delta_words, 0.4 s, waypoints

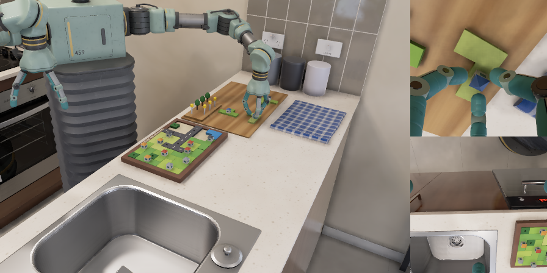R -445 461 999, 0 100 0, 87 0 50, 142, tips 0 -82 147, 71 41 147, -71 41 147. L 234 657 1366, 0 100 0, 85 0 53, 28, tips 0 22 146, 19 -11 147, -19 -11 147. Base. Camera 694, 2 49 87, 100 -5 0

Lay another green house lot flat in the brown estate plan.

R left 1 tipaway 0 L down 6 tipaway 0 close 13t500492499i493504499m505503500 B500500500
